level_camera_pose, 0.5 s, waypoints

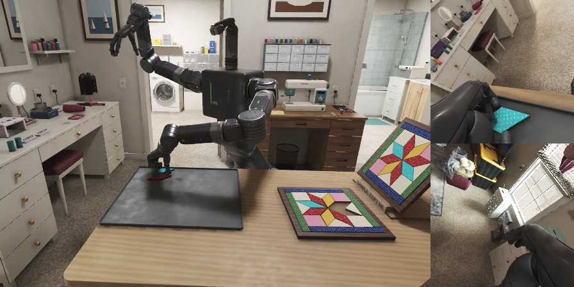R -437 41 1368, 0 100 0, -67 0 -74, 96, tips 15 -12 123, 21 106 124, 4 106 125, -13 107 122, -28 104 102. L -220 512 1014, 0 100 0, 67 0 -74, 26, tips 17 -18 107, 16 -76 108, 6 -44 74, -10 -40 66, -22 -39 59. Base. Camera 514, 0 35 94, 100 -1 0
R391510592500600500433500426096t500500500i500500500m500500500r500500500l500500500 L445628503500600500567500426026t500500500i500500500m500500500r500500500l500500500 B500500500

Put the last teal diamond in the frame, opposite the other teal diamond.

L445628503500600500567500426020t500497500i501507499m500500499r500500499l501500499
